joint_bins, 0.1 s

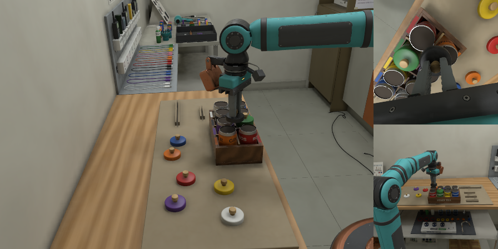R joints -5 0 94 0 87 24, 653 52 1022, 0 1 -100, 33 94 1, 16. Camera 497 961 1466, 29 -84 -47, -95 -30 -5

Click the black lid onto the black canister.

135 132 124 128 128 121 0
